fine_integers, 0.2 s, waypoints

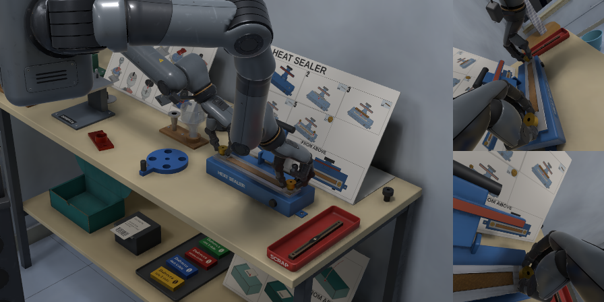R 595 -116 77, 0 0 -100, 98 -22 0, 17, tips 16 27 123, 25 61 124, 6 60 123, -14 43 56. L 509 101 75, 1 0 -100, -62 78 -1, 15, tips 16 -30 123, 25 -64 125, 6 -60 122, -14 -43 56. Base. Camera -170 -1378 1001, 37 79 -50, 91 -41 2
59457,-11625,7659,24544,19593,26,1680,1615,2699,12303,2476,6084,12440,560,5974,12289,-1358,4306,5648,50892,10120,7488,-10358,29523,-128,1526,1573,-3045,12276,2510,-6449,12454,560,-5992,12243,-1361,-4336,5610,0,0,0

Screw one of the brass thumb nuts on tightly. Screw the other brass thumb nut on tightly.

59467,-11995,7541,26867,16048,-73,157,2047,4741,11691,2393,5162,12046,560,5543,12109,-1349,4315,5650,50480,9539,7370,-6460,30823,-203,0,2157,-4845,11674,2420,-5273,12108,560,-5260,11896,-1342,-4344,5607,-3,-1,7
